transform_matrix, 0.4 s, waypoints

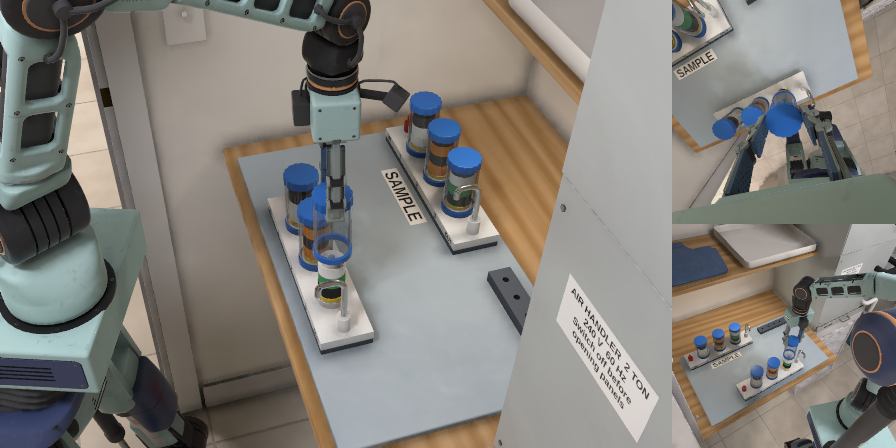R 382 155 258, 0 0 -100, 18 -98 0, 56. Base. Camera 430 -692 989, -4 73 -68, 100 6 1
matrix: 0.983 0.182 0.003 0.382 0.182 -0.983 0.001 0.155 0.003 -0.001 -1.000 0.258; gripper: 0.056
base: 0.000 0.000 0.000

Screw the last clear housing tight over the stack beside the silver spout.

matrix: 0.938 0.347 0.002 0.382 0.347 -0.938 0.001 0.155 0.002 0.000 -1.000 0.230; gripper: 0.052
